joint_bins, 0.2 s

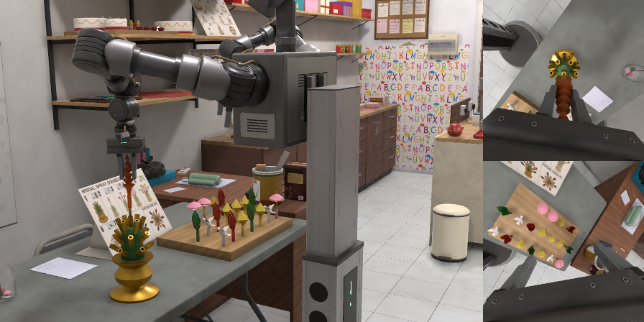R joints 128 38 -130 116 -68 1 111, 535 -344 498, 28 -16 -94, 72 -62 32, 110. L joints 113 43 -125 122 -65 4 106, 444 305 393, -1 0 -100, 86 52 -1, 27. Torso joints 932. Base. Camera -816 1560 769, 54 -82 -19, -83 -55 -2

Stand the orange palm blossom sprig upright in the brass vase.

128 128 128 128 128 128 128 255 125 128 127 127 129 126 127 0 128 128 128 128
